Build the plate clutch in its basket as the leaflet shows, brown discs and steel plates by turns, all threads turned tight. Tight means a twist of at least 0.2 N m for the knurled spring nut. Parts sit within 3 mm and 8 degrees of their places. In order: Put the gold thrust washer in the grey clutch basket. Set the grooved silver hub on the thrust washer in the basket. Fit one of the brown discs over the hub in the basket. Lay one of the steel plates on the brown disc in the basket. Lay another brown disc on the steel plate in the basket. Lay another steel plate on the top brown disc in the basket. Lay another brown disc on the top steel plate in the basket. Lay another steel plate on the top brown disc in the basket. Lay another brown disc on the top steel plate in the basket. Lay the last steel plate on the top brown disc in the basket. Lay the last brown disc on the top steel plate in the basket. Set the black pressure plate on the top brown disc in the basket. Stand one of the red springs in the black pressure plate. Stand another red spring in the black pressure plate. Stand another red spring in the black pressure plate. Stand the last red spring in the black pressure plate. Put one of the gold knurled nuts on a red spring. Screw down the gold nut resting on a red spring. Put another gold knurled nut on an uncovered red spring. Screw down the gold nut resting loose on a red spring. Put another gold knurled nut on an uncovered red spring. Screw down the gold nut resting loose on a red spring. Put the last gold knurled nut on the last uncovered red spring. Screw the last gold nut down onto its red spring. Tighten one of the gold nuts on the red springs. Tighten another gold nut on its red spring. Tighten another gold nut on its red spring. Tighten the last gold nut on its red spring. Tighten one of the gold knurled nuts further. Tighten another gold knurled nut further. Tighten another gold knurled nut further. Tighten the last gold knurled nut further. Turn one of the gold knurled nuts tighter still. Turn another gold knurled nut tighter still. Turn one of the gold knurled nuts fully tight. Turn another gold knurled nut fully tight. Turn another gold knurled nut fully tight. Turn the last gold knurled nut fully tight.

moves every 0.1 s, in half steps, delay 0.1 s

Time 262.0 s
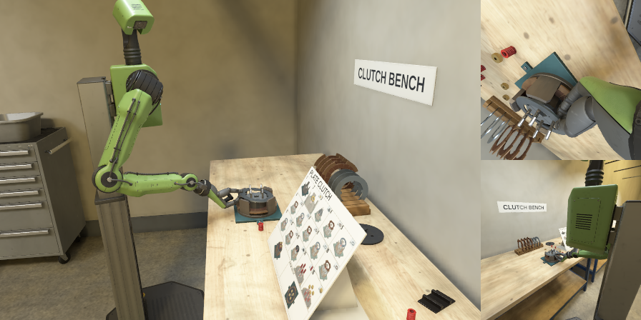C519 R493645567592491538510600500000t512539624i520553624m505552624r490543556e383605521

R501514502499500498500
R501508502
hold
hold
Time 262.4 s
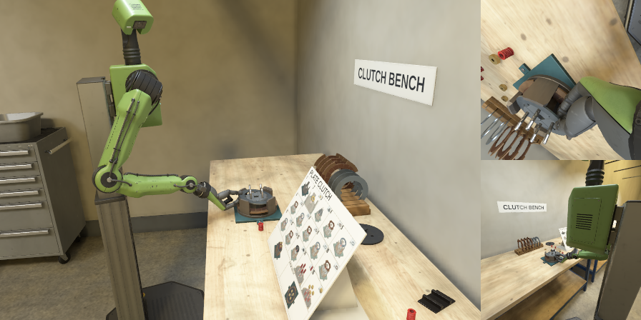C519 R493646567592491538510599500000t512539624i520552624m505551624r490543556e382605523

R501500502
hold
hold
hold
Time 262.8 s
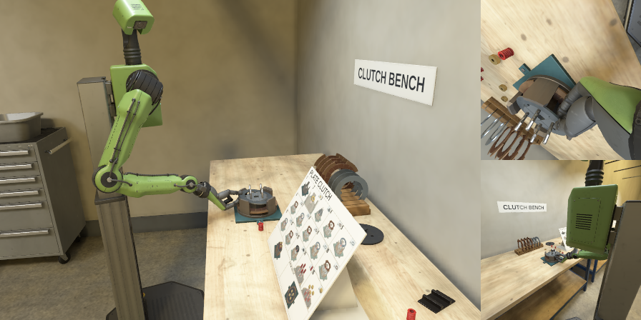C519 R493646567592491538510600500000t512539624i520552624m505551624r490543556e382605522

R500500500500500500500
hold
Rt499528486i501486494
R500500503
Rt498527487i499488495m500490495
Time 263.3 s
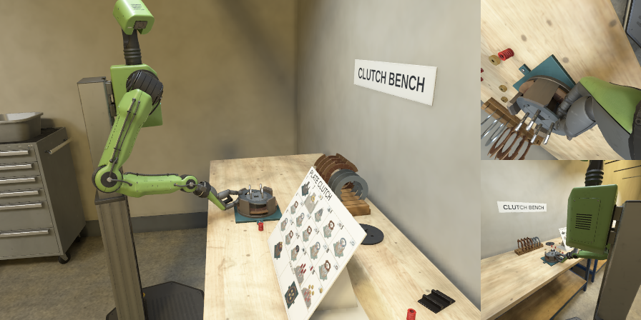C519 R493646566592492538509600500000t512539624i521552624m505551625r490543556e382605522

R503502503t499514495i497495498m500495498
R505504503500500497500t501500500i497501500m500499500
R505504503t501499500i498503500m500502500
Rt500498499i498504500m500504500
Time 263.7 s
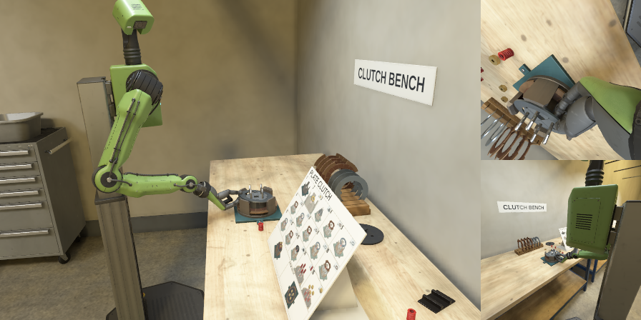C519 R493646566592491538509600500000t512537624i523552624m505551625r490543556e382605522

Rt499498499i499503500m500506500
R504502502t499498500i499503500m500507501
R497504500t500498500i500501500m500508501
R487504498500498500500t500499500m500508502
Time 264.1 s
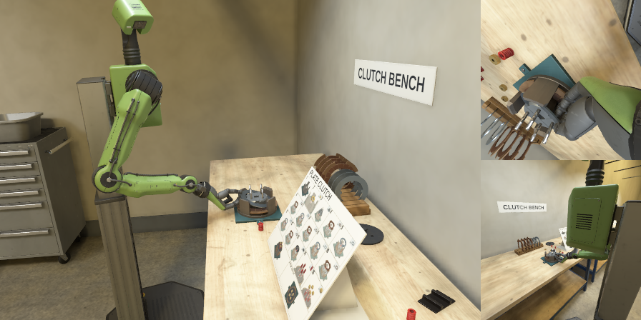C519 R493646567592491538510600500005t512534624i521557625m505551623r490543556e382605523

R478506496501498502500m499508502
R475504495503498500500m499507502
R472502495503498500500m500503501
R473500497t501500500i501501500m501500500r500498504
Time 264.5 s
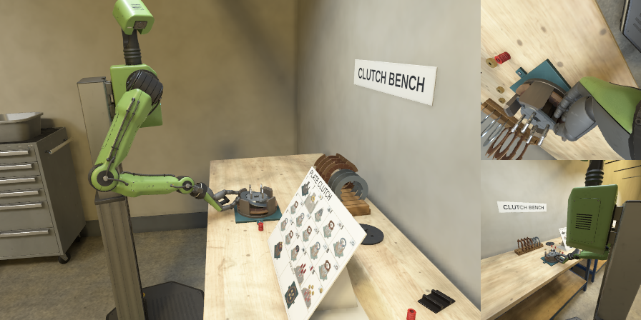C519 R489647566592492539509600501010t512533624i521557624m504560625r490543556e379603521

R480500496500498500500t502500501i502502501m502499500r500497506
R492500499i502503501r500497507
Rm501500500r500499506
Rt501500500
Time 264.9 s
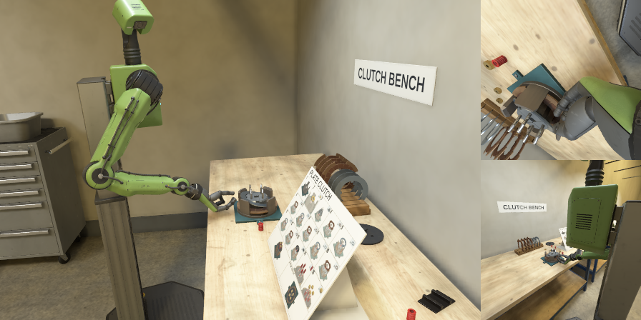C519 R485647565591491540509600502011t514533624i523559625m506560625r490540562e377600519

hold
hold
R499500498r500500501
R497500497
hold
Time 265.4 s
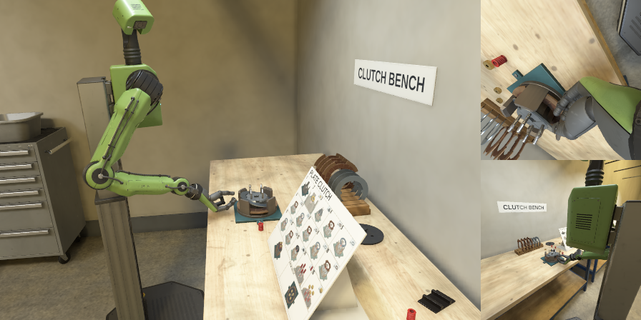C519 R485647565591491540509600502012t515533625i524560625m506560625r490540566e377600519

R500500500500500500500
hold
hold
R504494499
R509486498
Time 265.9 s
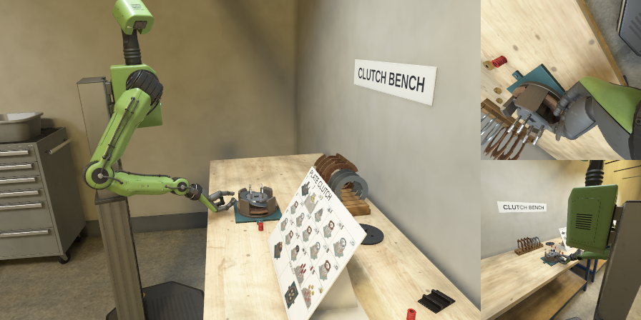C519 R484647565591491540509600502012t515533624i524560625m506560625r490540566e377600519

R513480497
R511482498502500499500
R510488499
R508494501
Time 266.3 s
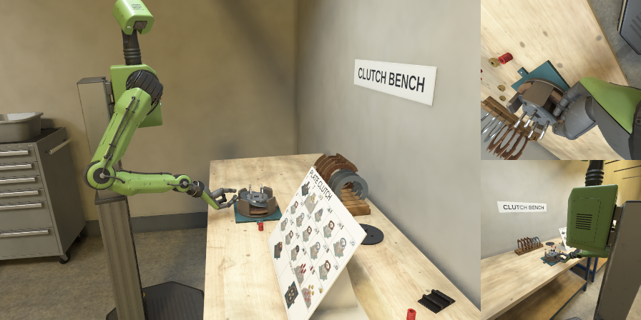C519 R487644564591491541509600502012t515533624i524560625m506560625r490540566e379599516

R507498502
R506500500
R506500500
R507500502
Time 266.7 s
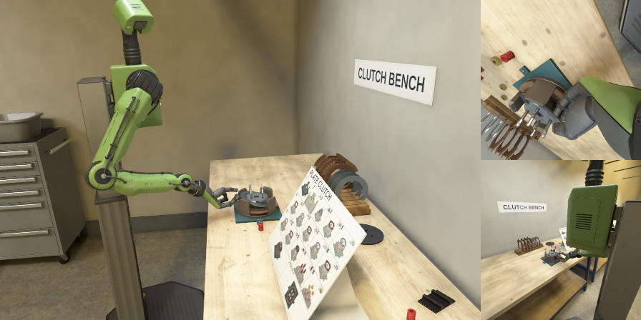C519 R488643564591491540509600502012t515533624i524560625m506560625r490540566e380600516

R507500502
hold
R500498500i501502501
R492498499i501503501
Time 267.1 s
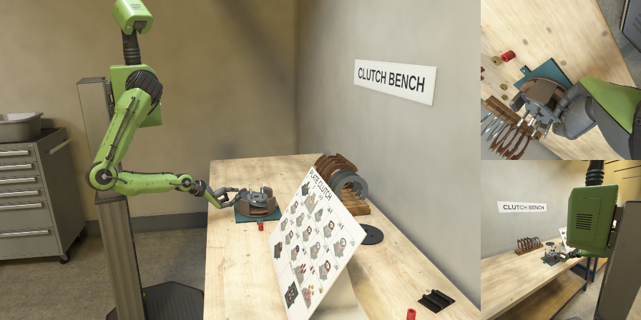C519 R489643564591491540509600502011t515533624i523559625m506560625r490540566e381601516

R486500499
R485500498500498500500i500501500
R489500499
R496500501500500500500i500499500
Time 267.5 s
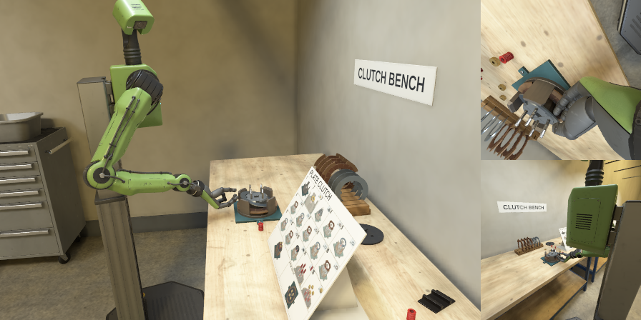C519 R486643564591491541509600502013t515533624i524561626m506560625r490540566e379599515

R500500500
hold
hold
R504498502
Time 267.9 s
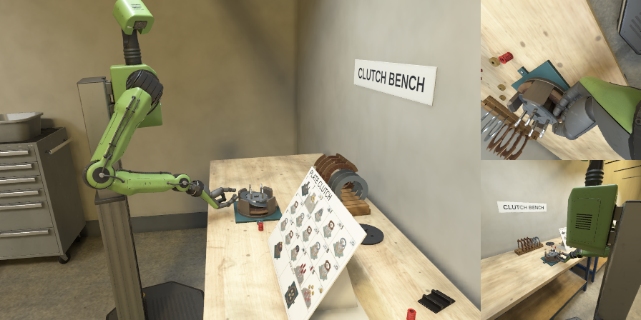C519 R486643564591491541508600503012t515533624i524560626m506560625r490540566e379599515

R508498501
R510498502
R508500501
R507500502500500500500
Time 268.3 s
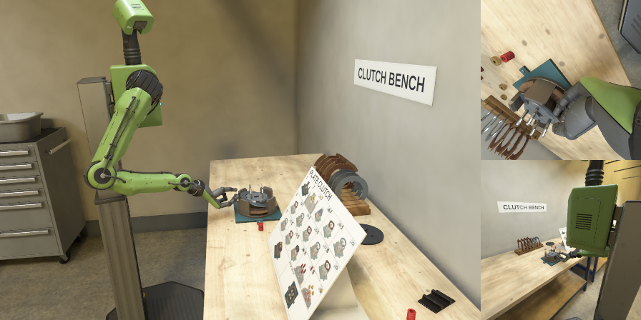C519 R488643564591491541509600502012t515533624i524560626m506560625r490540566e380599515

R506500500
R506500500500500500500
R507500502
R507500502i500501500
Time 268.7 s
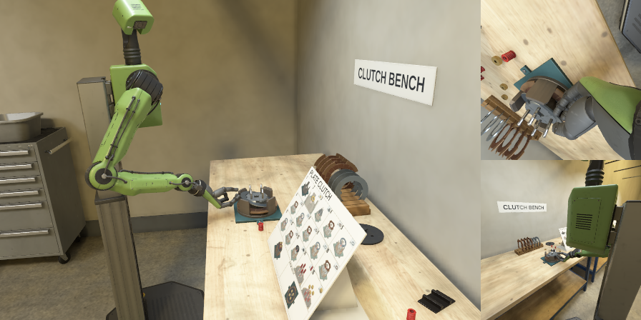C519 R489643564591491540509600502011t515533624i524559626m506560625r490540566e381600515

R507500502500500500500
R500500500i500503500
R490500498i500504501
R483500499501498502500i500505501
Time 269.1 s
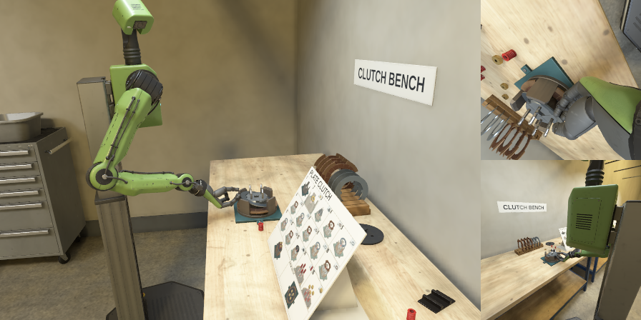C519 R489643565591491540509600502011t515533624i523559625m506560625r490540566e381601516

R483498499i500502500
R489498499i500499500
R494500500
hold
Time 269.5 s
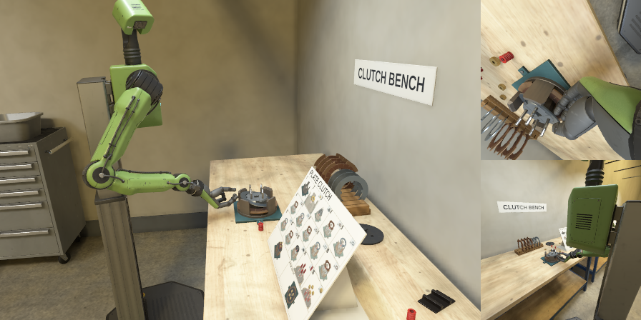C519 R486642564591491541509600503013t515533624i523561625m506560625r490540566e379599515

R500500500500500500500
R500500500
R503506500
R508512501499502498500
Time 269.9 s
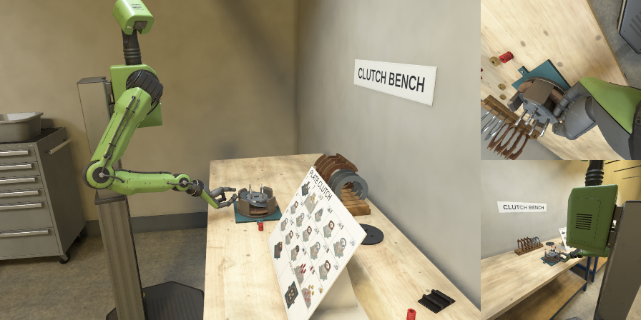C519 R486643564591491541509600503012t515533624i523560626m506560625r490540566e379599515

R513514502
R511514504499502498500
R510512502
R511508501499502498500
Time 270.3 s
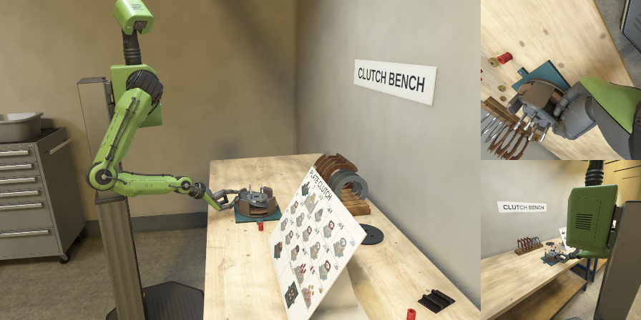C519 R488646565591490540510599502012t515533624i523560626m506560625r490540566e380601518

R511504501
R511500501
R511500501
R513500502500502500500
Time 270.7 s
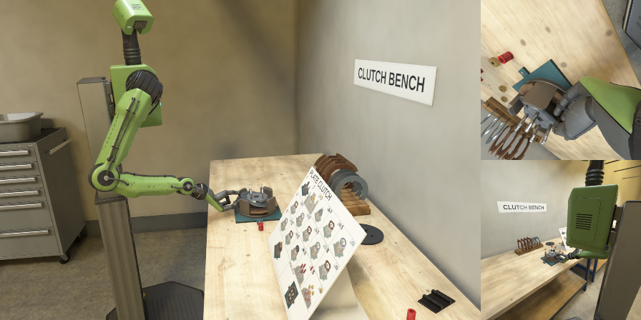C519 R490646565591490539510599501011t515533624i523560626m506559625r490540566e381603519

R514502501m501503501
R515502502m501505502
R513502502500500497500m501506502
Rt500505500i500495500m500499502
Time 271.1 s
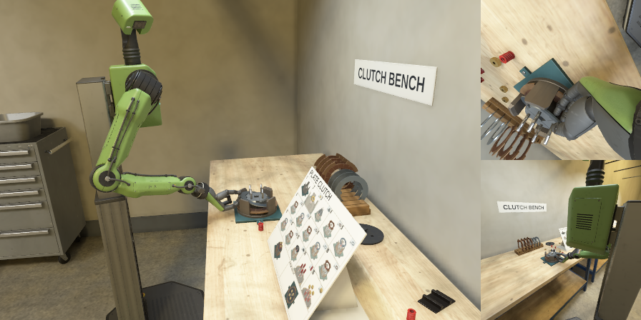C519 R491646565592490538510599501010t515533624i523560626m506556624r490540566e382603519

R511504501m500498501
Rt500506500i500494500m500497501
Rt500505500i500494500m500502501
Rt501506498i500497499m500499500
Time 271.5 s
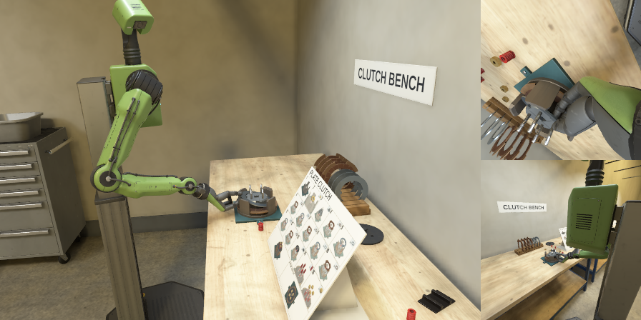C519 R492646564592490538511599502002t515537625i524555626m506553625r490540566e383603519

Rt502517493i498493496m500494496r500501498
Rt503527487i497488494m499489494r500500497
Rt504531485i497486494m499488493r500500497
Rm499487492r500500497
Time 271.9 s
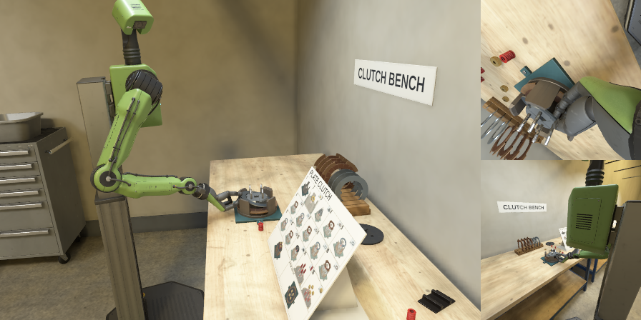C519 R492646565592489538511599501000t515539624i523554625m505552624r490540564e383604519

R505496503r500500497
R507490502m500487493r500500497
R508484501r500500497
R507480502502498499500
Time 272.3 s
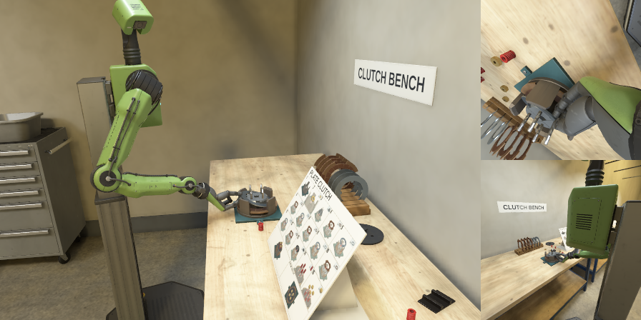C519 R492646564592490538510599501000t515539624i524553625m506552624r490540560e383603519

R507476505i496487494r500501497
R510476505t504525488i496486493
R512472505t504515493i497488495m502490495
R512468508t503508497i498489496m503491496r500501500
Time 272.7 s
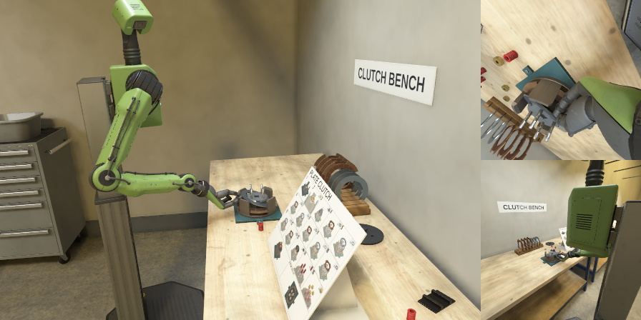C519 R492643564592492539509600501000t514550621i524556626m503554625r490541557e383602517

R515466508502498496500t502501500i498490497m503492497r500501501
R516462510t500493503i498491497m501493497r500500502
R516464510r500499503
Rr500499503
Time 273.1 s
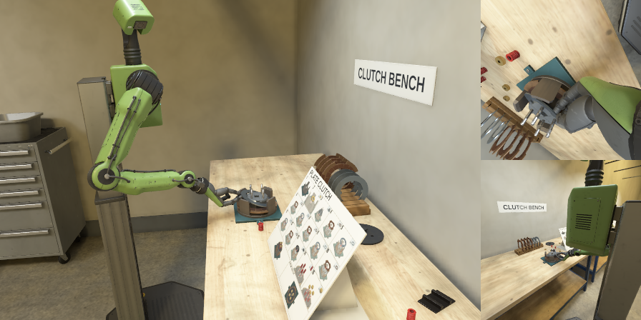C519 R491641564592494539507600501000t516550621i525566628m506564629r490542558e383600514

R519474513r500499503
Rm500484494r500500502
hold
R519480513503500492500t500499500i498483496m500484494r500500501
R519484513505502493500t500494501i498486496m500488495r500500502
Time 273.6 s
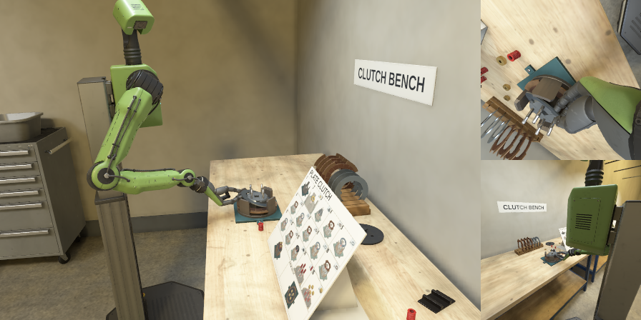C519 R491640563592494539506600501006t516546622i525569628m506566629r490541562e383599513

R518488511505504496500t500489502i498491497m500493496r500499503
R515492511503504497500t500488502i499492497m500494496r500499503
R512496511503506500500i499491497m501493496
R511500509503506500500i499489496m501492496r500500501
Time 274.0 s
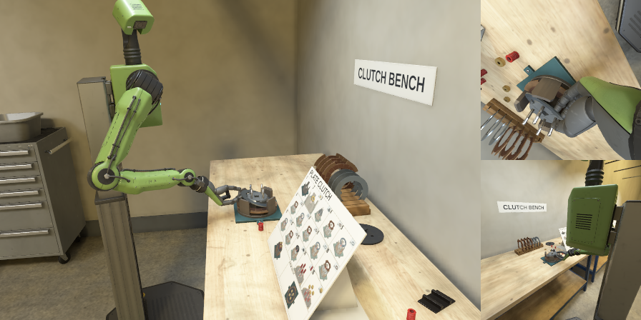C519 R491640564593494537505600502016t515537624i525569628m506567628r490540565e383600514

R508500509503506500500i498488497m500492497
R505502506501504502500i498489497m500492497
R501502504503504503500i498489497
R500504503503506503500m500494498
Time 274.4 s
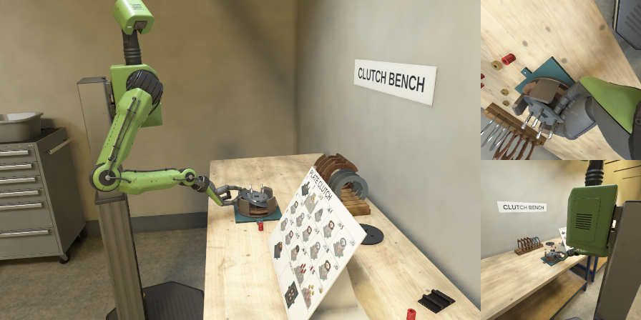C519 R492642564594496533503600504015t515533625i524563626m507562625r490540566e383602517

R498506504501506504500i499491497
R497506503501506504500
R497506503501504504500
R498504501500504506500i499496499m499499500
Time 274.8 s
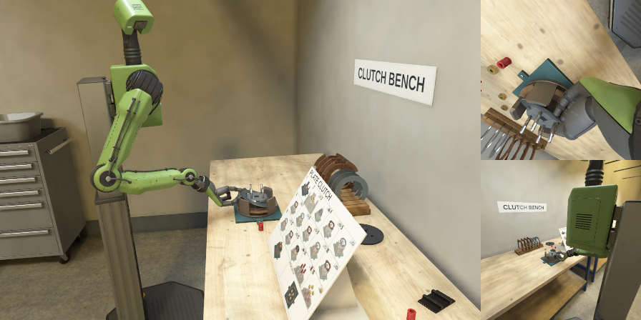C519 R491643564595499530499600505010t515533625i524558624m507557624r490540566e382603520

R500502500m499500501
R500502500498502504500i499498500m499502501
R500502500498502504500m500502501
R501502502498504504500i500499500m501503501
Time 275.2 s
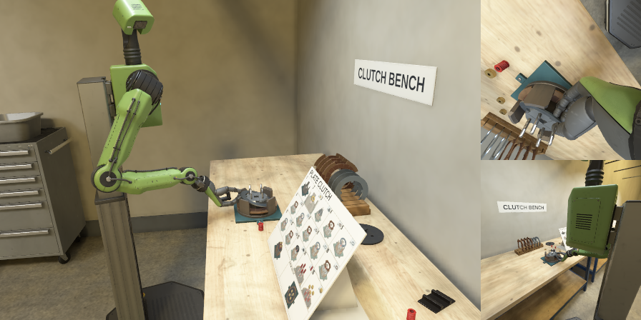C519 R491644564596502528497600505009t515533625i523557624m506557624r490540566e382604521

R501502502497504505500i500501500
R498502501497502505500
R498502501498502504500i500502500m500501500
R500502500498502504500
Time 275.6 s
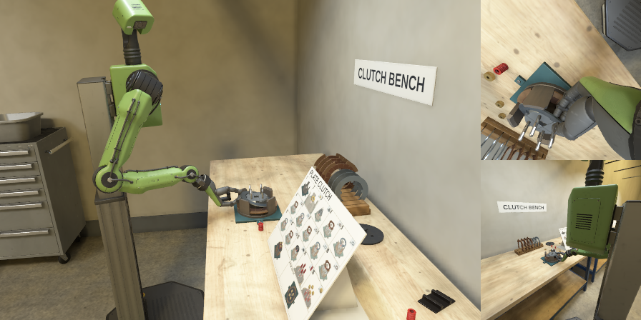C519 R491645565596506526493600503011t515533625i523558625m507560625r490540566e383605523

R500500500498502504500i501502501
R498500501498502504500
R498502501498502504500
Ri500501500
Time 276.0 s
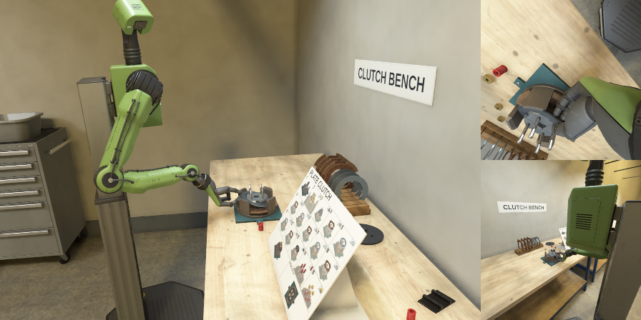C519 R491645565597509524490599502012t515533625i524560625m506560625r490540566e383606524

hold
hold
R506502500
R510502502500502500500
R514504504
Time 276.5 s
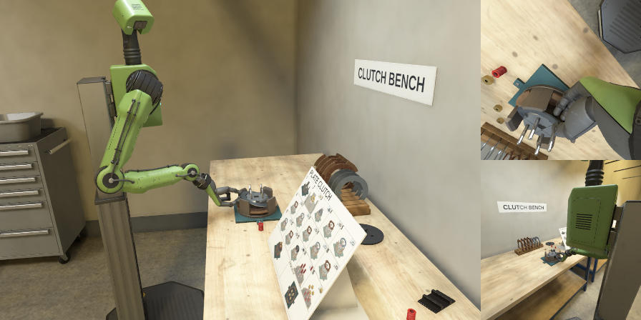C519 R491646565597510524489599502013t515533625i524561625m506561625r490540566e383607524

R511504504
R507502502
hold
Rm500503501
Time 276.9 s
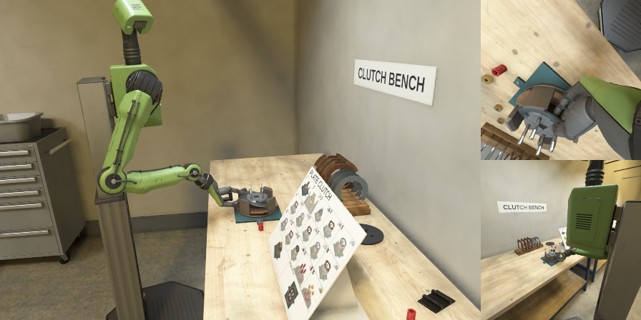C519 R493646565597510523489599502012t515533625i524561625m506559624r490540566e385608526

Rt500505500i500496500m500498501
Rt500506500i500495500m500497501
Rt500506500i500495500m500496501
Rt500505500i500495500m500495500
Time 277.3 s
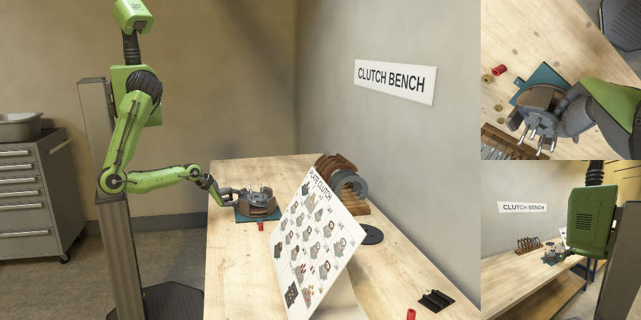C519 R493646565597510523489599502005t515537625i524557625m506556626r490540566e385608526

Rt500502500i500495500m500495500
R500502500t500505498i499498499m500497498
R498504501t501514494i498495497m499494496r500501498
R497504500t502522491i498492496m499491495r500500497
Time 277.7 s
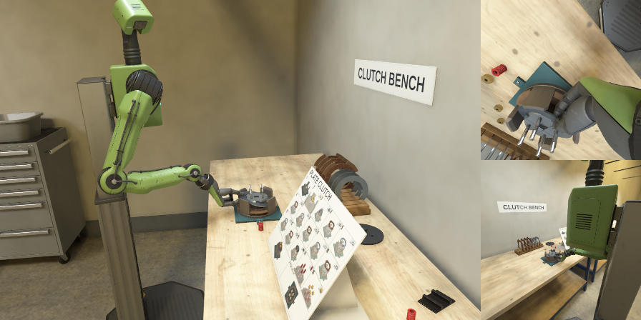C519 R494647565597510523489599502000t515538625i524554625m506553626r490540566e385608526

R496506498t502524490i498491496m499490495r500500497
R496508498r500500497
R494508500r500500497
Rt503523490r500500497
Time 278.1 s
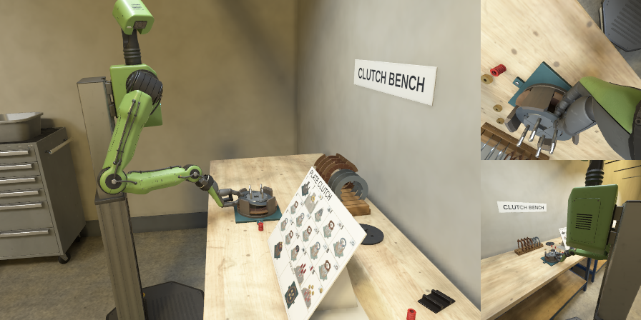C519 R493647565597510523489599502000t515540624i523553625m506553625r490540562e385608526

Rr500501497
hold
R499502498r500501498
hold
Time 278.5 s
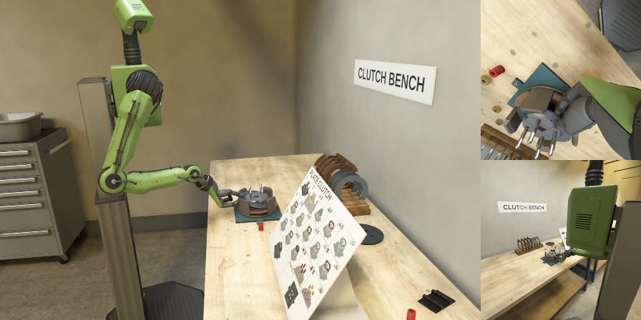C519 R493648565597510523489599502000t516540624i523554625m506552625r490541558e384608526

R499504498t502522490r500501498
R499506498
R499506496497498500500
R499506496t501517493i499493497m500494496
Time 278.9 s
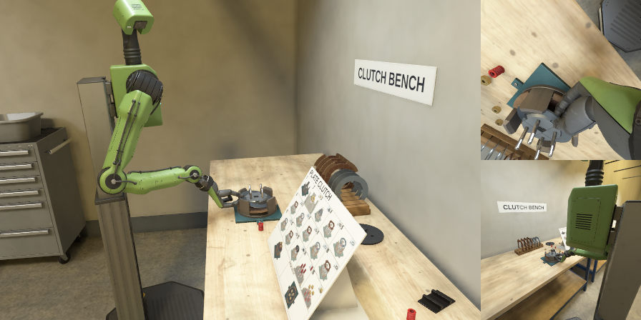C519 R493648565597510523489599502000t516540624i523553625m506552625r490542556e384608527

Rt500506498i500498499m500498499
Rt500499500i500501500m500501500
Rt500498500i500502500m500503500
Rt500498500i500504500m500505500
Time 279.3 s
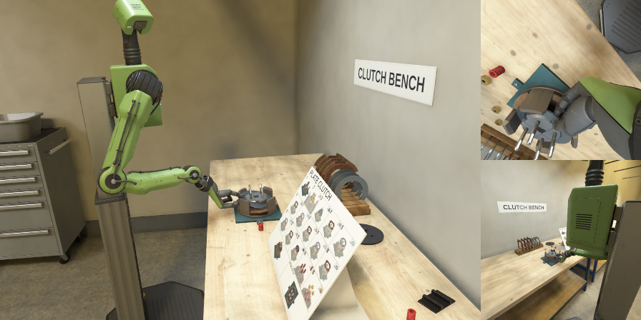C519 R493648565597510524489599501000t516537625i524554625m506552625r490542556e384608526

Rt500498499i500505500m500507500
Rt500497499m500511501r500498505
Rt499497500m500513503r500499505
Rm501514503r500499505
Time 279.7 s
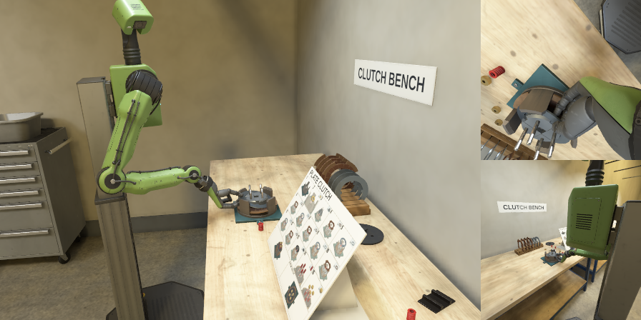C519 R492648565597510524489599501007t516534624i524559625m506553622r490541559e384608526

Ri500501501m501514504r500499505
Rm501515504r500499505
R506504498m501515504
R503504497m501516505
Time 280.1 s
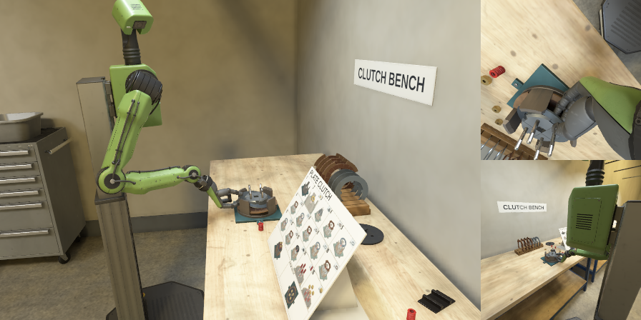C519 R492648565597510524489599501011t515533624i524560626m506556623r490540565e384608526

R495506497500498500500m501516505
R485508495
R476506494500496500500
R476504494m501512503
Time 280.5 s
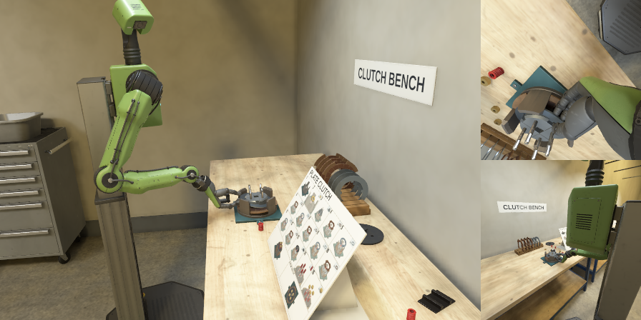C519 R490648565596510525489599501014t515533624i524561626m506562626r490540566e382606525

R479500497500496500500i500499499
R480498499m500501500
R487498501m500494499
Rm499490498
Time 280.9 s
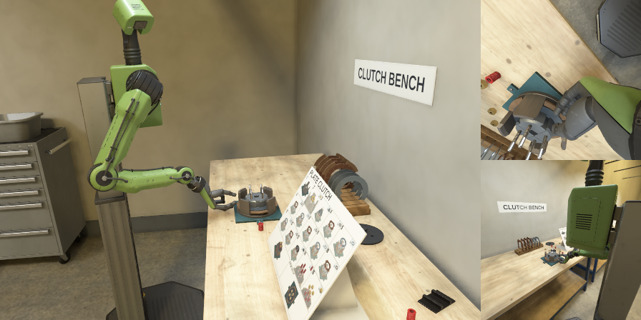C519 R485648564596510527489599501018t515533624i524560625m507572628r490540566e378603523

Rm499491498
hold
R500500497m500497499
R501500480505506503500
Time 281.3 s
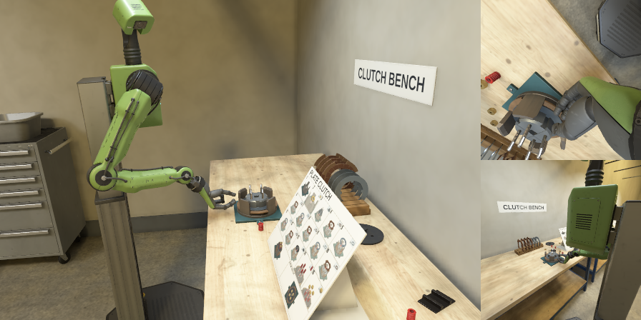C519 R485648564596510527489599501013t515533624i524560625m506562626r490540566e378603523

R504500459510512505500
R510498438515516508500
R515496426518522511500
R518494423522524513500
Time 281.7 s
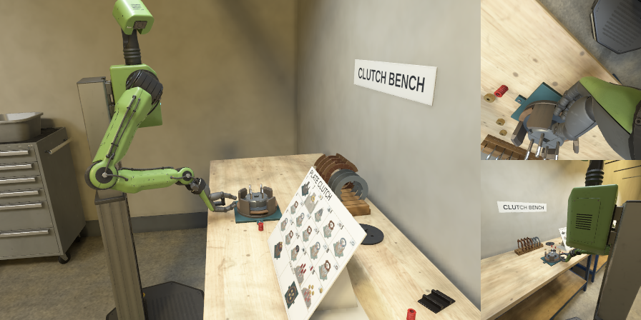C519 R486647554597513519485598510013t515533624i524560625m506560625r490540566e382598512

R519494428525526513500
R522496433525526513500
R524498439527526513500
R525502441530526513500
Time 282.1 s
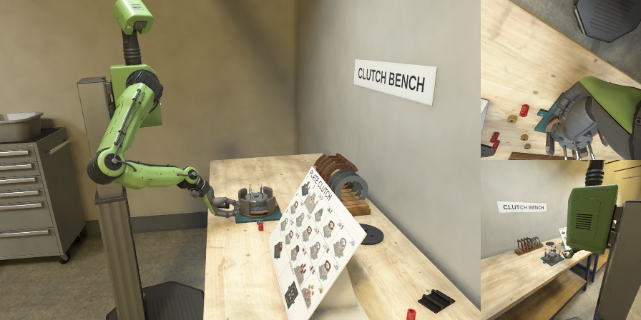C519 R490647539598520504480593530013t515533624i524560625m506560625r490540566e397584492

R527506442533528516500
R527508442534528518500
R528510444536528519500
R530512443538528523500
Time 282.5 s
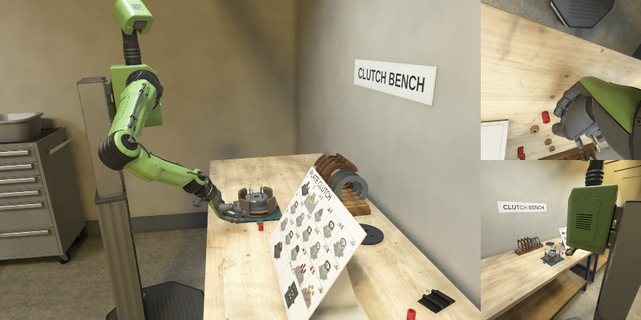C519 R496648526594532491478581555013t515533624i524560625m506560625r490540566e412569482

R530510443541528526500
R531508441542530527500
R533504437541532528500
R533496434540532531500
